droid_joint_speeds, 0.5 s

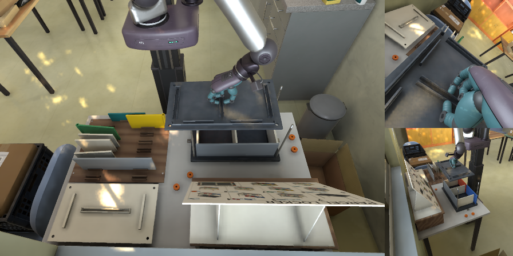R joints -37 53 24 97 140 -73 -7, 345 262 298, 0 0 -100, 0 -100 0, 6, tips 18 32 107, 18 60 109, 6 45 63, -10 43 56, -22 42 50. Torso joints 927. Base. Camera 885 210 917, -57 -7 -82, -3 100 -6

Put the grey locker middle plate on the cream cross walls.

[-0.18, 0.20, 0.05, -0.29, 0.04, -0.12, 0.10, 1.00, 0.000, 0.000, 0.000, 0.000, 0.000, 0.000, 0.000, 0.000, 0.000, 0.000, 0.000, 0.000, 0.000, 0.000, 0.000, 0.000, 0.000, 0.000, 0.000]
